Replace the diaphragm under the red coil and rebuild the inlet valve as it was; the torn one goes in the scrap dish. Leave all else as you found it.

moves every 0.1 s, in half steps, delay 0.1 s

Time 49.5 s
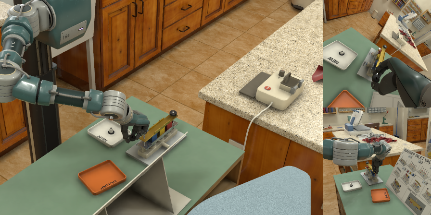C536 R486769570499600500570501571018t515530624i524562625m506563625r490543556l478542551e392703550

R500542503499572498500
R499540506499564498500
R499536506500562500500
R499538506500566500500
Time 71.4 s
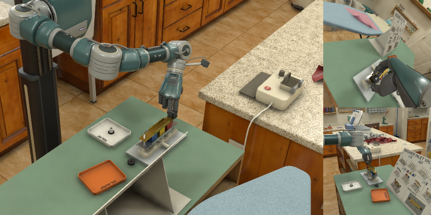C536 R522771612499600497468497405024t515526624i524566625m507566626r490541566l479539560e462708591

R500498503498540501500t500506500i499500500m500500499
Rt500505498i499498499m500497498
Rt501509497i499495498m499494497r500500497l500500498
Rt501511497i499493498m499493498l501500497
Rt501509498i499494499m500495499
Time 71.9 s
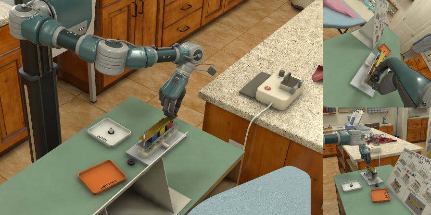C536 R522771612497600496443496418020t515530624i524564625m506565625r490541566l479539559e466708598

R497498502500486500500r500500497l501501497
R497500502500440500500e484498467
R497500502502398499500r500500497l500500498e466504438
R497498502502380499500t499509497r500500497l500500498
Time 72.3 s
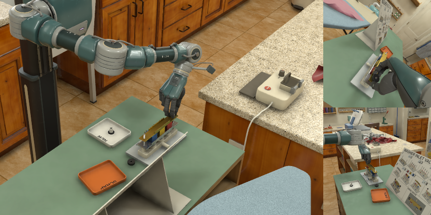C536 R522771612498600496458495409019t516530624i523564626m506564625r490541562l479540555e465707595

R498498504502378499500t499510497i499493498m500494498l500500498
R498498504500376500500t499512497r500501497l500501498
R497498502500376500500t500513496m499493497r500501497l500501498e428464419
R495498504502376499500t501513496
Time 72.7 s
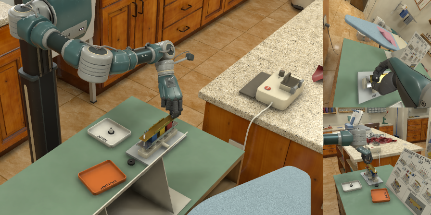C536 R522771612501600496544496410018t515530624i523564625m507564626r490541559l479540553e453703579

R495498504502380499500i499493498r500501498l500501499e417474431
R495498504502386499500l500501499
R497500505502394499500e442472462
R498498504503414500500
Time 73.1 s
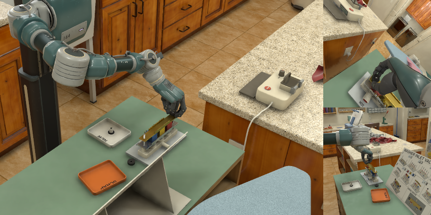C536 R522771612504600498597496475018t515531624i523564626m505564625r490542556l478541551e437697564

R498498504503436500500
R498498504503450500500
R498498504503452500500e505470506
R500498503503454500500
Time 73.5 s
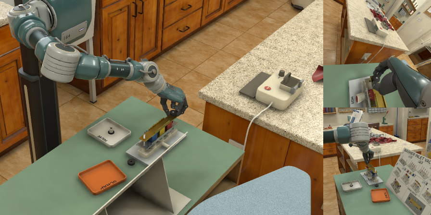C536 R521771612504600500596496527018t514532624i523564626m505565625r490542556l478542551e432691562

R501498504500452500500e494540492
R501498504500450500500e488586484
R500498503501448502500e488600492
R500498503501446502500e501592504
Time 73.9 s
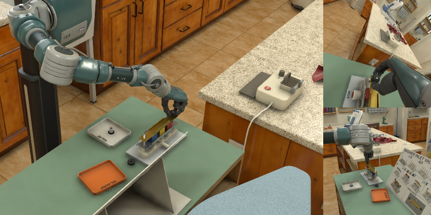C536 R522771612504600502581496559018t514531624i523563625m505564625r490542556l478542551e431697561

R498498504500440500500t502511497m501494498r500501499e512582516
R500500503500424500500t502510497i500495498m501495498
R500500503500406500500t502509498
R500500503500392500500
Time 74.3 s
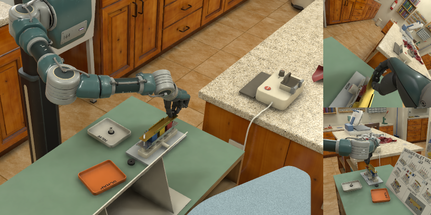C536 R522771612502600503547496588018t514530624i524563625m506564625r490543556l478542551e434713564

R500500503500382500500t501511497e605500590
R500498503500376500500t502513497i499495499
R500498503498376501500
R500498503498394501500t500506499i499497500m500498500
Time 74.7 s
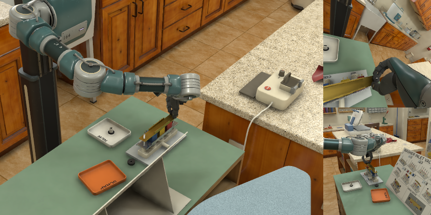C536 R522771612500600505467495594018t514530624i524563625m506564625r490543555l478542551e454715581

R498498504497420502500t499499500i500500499m500501500
R497498502497438500500t499499500i500501500
R497500502497444500500t499498500i500502500m500502500e536478574
R498500501497470500500t499498500i500502500m500503500
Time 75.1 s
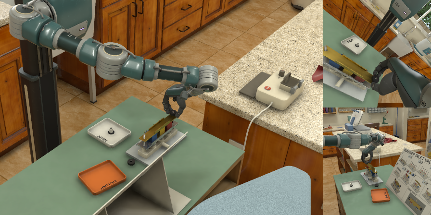C536 R522771612496600504418495557021t515527625i524564625m506564625r490543555l478542551e467712601

R499496498494534499500t499499499i500503500m500503500
R495498497496590501500e452498400
R494496492497618500500m500502500r500499502l500499501
R492496496499626498500t500499500i500501500r500499504l500499504e407496360
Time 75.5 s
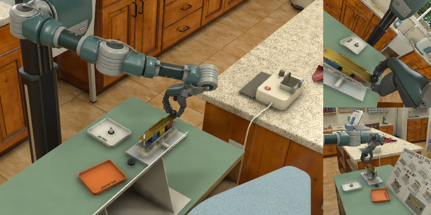C536 R522771613497600503428496569026t515526624i524567625m507567625r490543555l478542551e465710596

R493494501500628500500i500501500r500499503l500499503e394494372
R495494504500624500500r500499506l501499506
R498496504502618499500i500501500l501499504e404478418
R498498504500610497500l500500503
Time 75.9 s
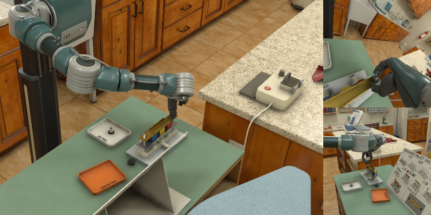C536 R521770612500600503508497600028t514525624i524568625m507569625r490541560l478540555e445708570

R498498504500592497500r500500502l500500502
R498498507502570499500r500500502
R499498506502556499500e493434498
R501500504499552498500r500500502
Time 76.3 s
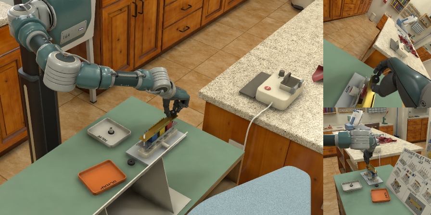C536 R521770612502600503568496573029t514525624i524569625m507569625r490541564l478540559e433699562

R499498506499550498500l501499501
R497498505500544500500
R497498502500538500500e520434532
R498500504501534502500
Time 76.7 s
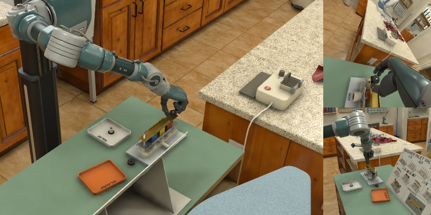C536 R521770612504600501589496545029t514525624i524569625m507569625r490541566l479539560e437679567

R498502504501534502500e490526485
R498500504500534500500
R500498503499534498500
R501498504499536498500
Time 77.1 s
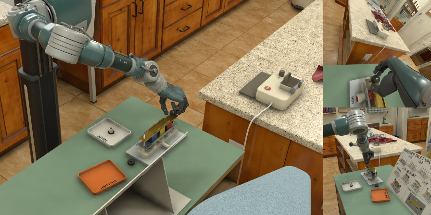C536 R521770612504600501597496522029t514525624i524569625m507569625r490541566l479539560e436681566

R501500504498560501500
R501500504498590501500
R502500506500610500500e558530538
R504500505500620500500
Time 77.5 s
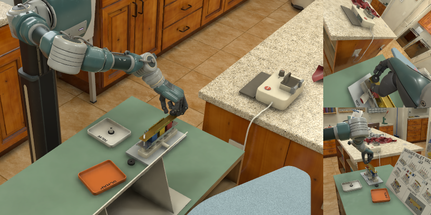C536 R521770612504600499598496479029t514525624i524569625m507569625r490541566l479539560e439689566

R502500503498624501500e585526575
R501502504497624502500
R502502503497624502500e570536582
R500504503498624504500
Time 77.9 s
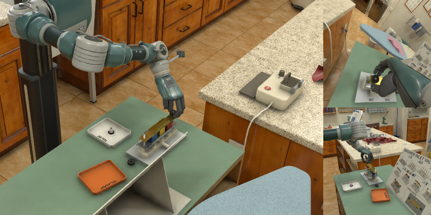C536 R522770612503600497547496412029t514525624i524569625m507569625r490541566l479539560e454694579

R500500503498624501500t501504500i500495500m500495500e550578576
R500500503500624503500e541570575
R496506501500594503500t500504500m500495500e529532559
R498502504498544501500t500503500i500495500m500499500
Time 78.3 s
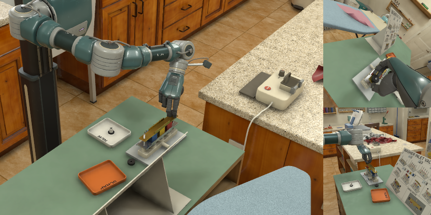C536 R522770612499600496460496408023t515527624i524565625m507566625r490541566l479539560e464707595

R498500504500510500500t500503500i499500500
Ri499499500m500497499
Rt501507498i499496499m499494498r500500497l500500498
R497500502500468500500t501508498l501500497
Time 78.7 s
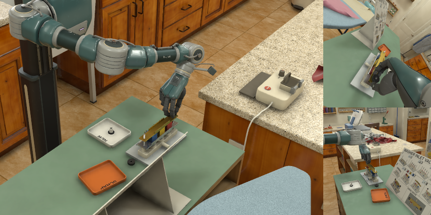C536 R522771612498600496443496418021t515529624i524564626m507566626r490541566l479539560e466708598

R495500504500420500500t501509497i499493498m499493497e474504451
R495498504500388500500t500509498m500493498r500500497l501500497e460502430
R495498504502378499500t499511497i499492498m500493498
R495498504502376499500t498512497m500492498r500500497l500500497
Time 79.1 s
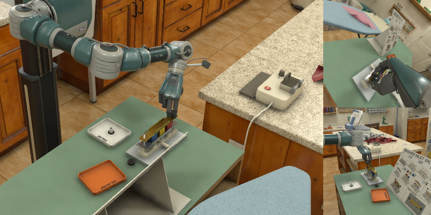C536 R522771612499600496487496401019t517530624i524564626m506564625r490541563l480539557e461707590

R495498504500376500500t498513496r499500497e433464418
R495500504500376500500m500492497l500500498e425460419
R495500504500376500500r500501497l500501498
R495500504502380499500e417478433
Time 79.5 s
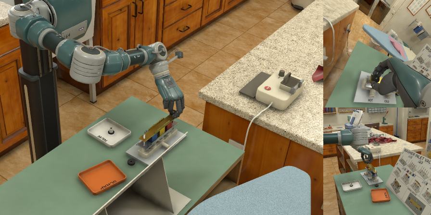C536 R522771612503600497569496428018t516531624i524563626m506564626r490540559l479539554e448700573

R495500504502388499500
R495500504503400500500t499511497r499501499l500501499
R497498502503422500500e473470486
R497498502502440499500
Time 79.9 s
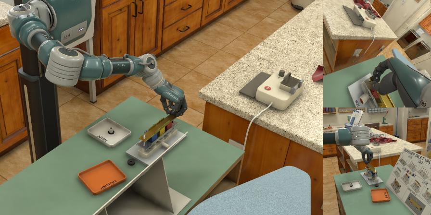C536 R521771612504600499600496499018t515531624i524563626m506566626r490541557l479540552e434695562

R497500502502450499500i498493497m500490496r500501499l500501499
R497500502503452500500
R498498501502452499500
R500498500500450500500e488552489
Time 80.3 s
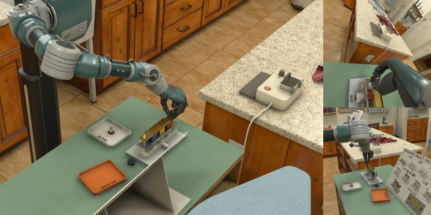C536 R521771612504600501592496539018t514531624i523562625m506565626r490542556l478541551e433690562

R500498500500448500500
R498498501501448502500t501510497i500495499m500492497e492600496
R500498503502446499500t501508498i500496499e499598506
R500500500502436499500m500493498
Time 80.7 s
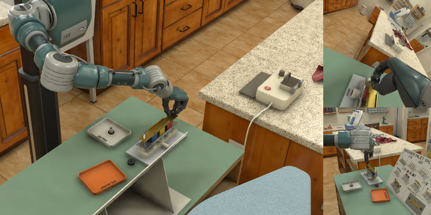C536 R521771612503600502572496569018t514530624i523562625m506565625r490543556l478541551e431703561

R500500500500416500500
R501500502500400500500
R501500502500388500500
R501500502499380498500t500511497i499495499m500493497
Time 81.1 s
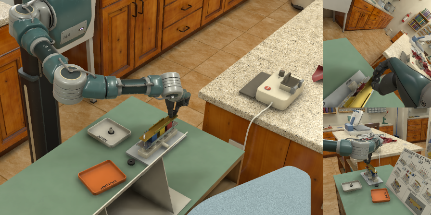C536 R521771612501600505523495597018t515530624i524562625m506564626r490543556l478541551e440715568

R501500502497374500500t500512497m500492497e615482623
R500500503497380500500t500509498i499496499m500494498
R501498504498404501500t500503500i500499500m500499500
R500498503498426501500t499500500i500501500m500501501
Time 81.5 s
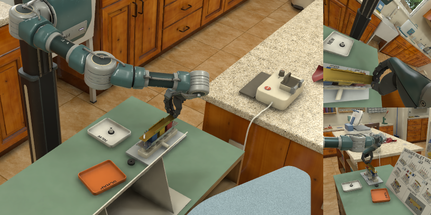C536 R522771612498600505441495581018t516529624i524562625m506563625r490543556l478541551e460713590

R498500504497438500500t498499500i500502500m500502501
R498500504494448499500t498498500i500502500m500503500e531478565
R497498502494504499500t499498499i500503499m500504499
R498496497494572499500t499498499i500503499m500504499
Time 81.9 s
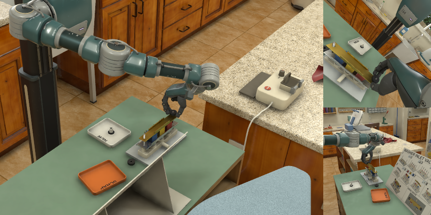C536 R522771612496600504411494545023t516526625i524564625m506565626r490543556l478541551e469711605

R494498492499612498500i500502500
R493496495500624500500t500499500e416504365
R494494499500626500500i500502500r500498502l500499501e401498372
R494494502500626500500i500501500r500498506l501498505
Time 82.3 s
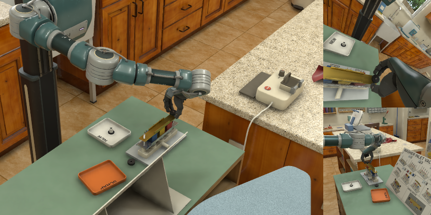C536 R522771612498600504457496590029t515524624i524567625m506569625r490543556l478541551e457710584

R495494504502622499500r500500505l500499504e397482406
R497496505500616497500i499501500r500500503l501498504
R499496506500600497500r500500502l500499504
R499496506502576499500r500500502l501499504
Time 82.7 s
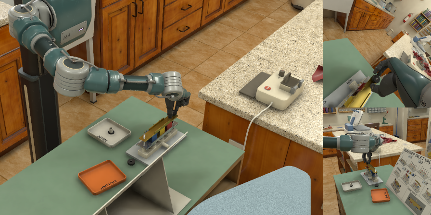C536 R521770612501600503540497592029t515524624i524568625m506569625r490541561l478540555e437705565

R501498504502560499500r500500502l500501503e485446491
R501500504499554498500r500500502l501500501
R499498506499552498500r500500502l500500501
R497498505500550500500e512426518
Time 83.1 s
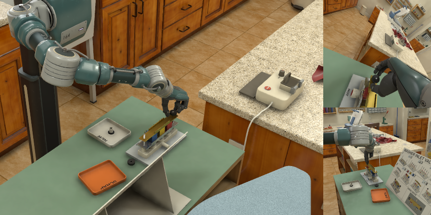C536 R521770612503600502578496562029t515524624i523569625m506569625r490541564l479539559e433693562

R497498505500546500500r500500502e507456512
R497500505500544500500r500499501e501496502
R500500503500544500500
R501498502500544500500
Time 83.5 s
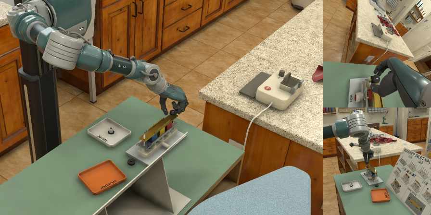C536 R521770612504600501594496533030t515524624i523569625m506569625r490541566l478539560e434684564

R501498504500550500500
R501500504500572500500
R502500506498596501500e543528525
R504500505497612500500
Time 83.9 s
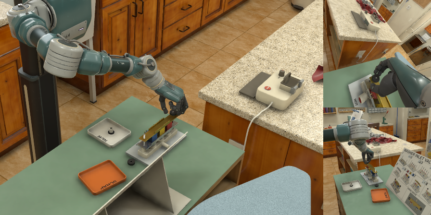C536 R521770612504600500600496494030t515524624i523569625m506569625r490540566l478539560e435691564

R504498505497620500500e581520563
R502500503498624501500
R501502504498624501500e580536582
R500504503498624504500
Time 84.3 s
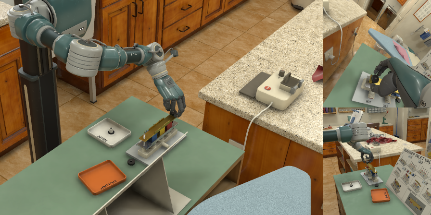C536 R522770612503600497562496421030t515524624i523569625m506569625r490540566l478539560e450696575

R500502503498624504500t500501500m500498500
R500502503500624503500t500504500i500494500m500495500
R498504504498622501500i500492500e541536577
R497502502498584501500t500504500i500497500m500495500e528510554
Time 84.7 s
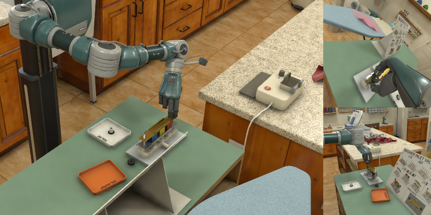C536 R522770612499600496477496403027t515525624i523568625m506567625r490540566l478539560e463706591

R500500503498536501500t499504500i500501500m500495500
Rm501500500
R497500502t500503500i500497500m500498499
R497500502502496499500t501507498i500495499m500496498r500500497l501501498
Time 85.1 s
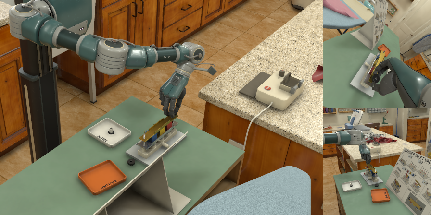C536 R522770612497600496442495418021t515529625i524565625m506564626r490540566l478539560e466708598

R498500501502458499500t501506498
R500500503500412500500t501507498m500495498r500500497l501500497e473504450
R498498501500384500500t500507498i499495499r500500497l501500497
R498498501502378499500t500509498m500494498
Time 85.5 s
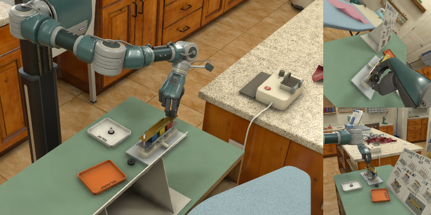C536 R522771612498600496470496405019t516530624i524564625m506564625r490540563l479539557e463707593

R497498502502376499500t500510497i499494499r500500497l500500498
R498500504500376500500t500512496i499494498m500494497r500500497l500500498
R498498504500376500500l500500498e423468418
R497498505502378499500r500501497l500501498
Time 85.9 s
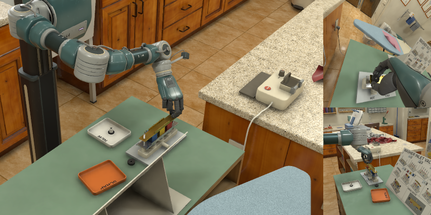C536 R522771612502600496555496417018t516530624i524563625m506563625r490540560l479539555e451702576

R497498505502384499500m500494498l500501498e420476438
R497498505502390499500
R497498505502404499500e456466474
R498498504502428499500r499501499l500501499
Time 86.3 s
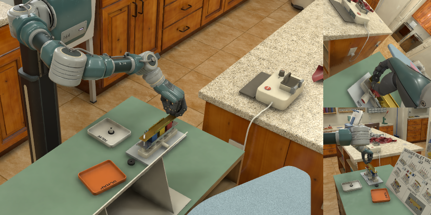C536 R522771612504600498599496487018t515531623i524564625m506564625r490541557l479540552e436696563

R498498504503446500500
R498498504503452500500
R498498504503452500500t502510497m500492497r500502499
R500498503501452502500
